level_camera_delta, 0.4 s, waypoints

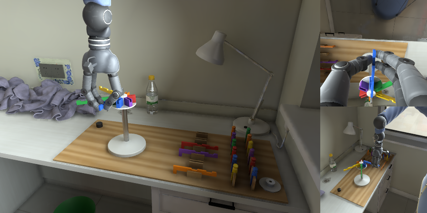R -185 289 662, -6 100 3, -96 -6 27, 0, tips 0 -12 175, 15 11 177, -15 11 178. Base. Camera 558, -1 41 91, 100 1 0

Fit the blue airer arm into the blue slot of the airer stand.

R500515503500500500499t500517492i500484493m500485493 B500500500
